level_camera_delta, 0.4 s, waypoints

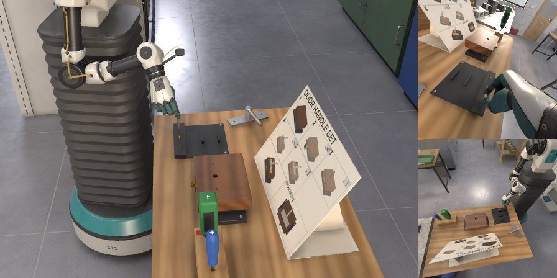R -123 929 1393, 34 94 4, 9 1 -100, 0, tips 15 39 124, 16 57 125, 6 44 68, -10 40 60, -21 40 55. Base. Camera 1010, -1 60 80, 100 1 0

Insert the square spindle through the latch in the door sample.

R502473495499501499501t501510496i501490497m500500496r500501497l500501497 B500500500
